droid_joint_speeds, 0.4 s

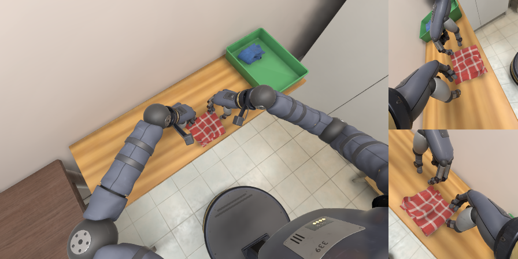R joints 39 22 -42 106 35 -78 27, 547 -37 49, -2 14 -99, 90 43 4, 29, tips 15 25 124, 24 69 125, 6 69 125, -10 40 66, -22 39 59. L joints 79 39 -87 91 91 -58 -20, 553 102 63, -4 12 -99, -34 93 12, 29, tips 15 -25 125, 23 -68 125, 6 -69 125, -10 -40 66, -21 -39 59. Torso joints 639. Base. Camera 303 191 751, 31 -16 -94, -48 -88 -1

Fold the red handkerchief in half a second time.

[0.01, -0.05, 0.01, -0.26, 0.13, 0.06, -0.10, 0.70, 0.000, 0.000, 0.000, 0.000, 0.000, 0.000, 0.000, 0.000, 0.000, 0.000, 0.000, 0.000, 0.000, 0.000, 0.000, 0.01, -0.41, -0.09, -0.42, 0.21, -0.12, -0.54, 0.70, 0.000, 0.000, 0.000, 0.000, 0.000, 0.000, 0.000, 0.000, 0.000, 0.000, 0.000, 0.000, 0.000, 0.000, 0.000, -0.005, 0.000, 0.000, 0.000]
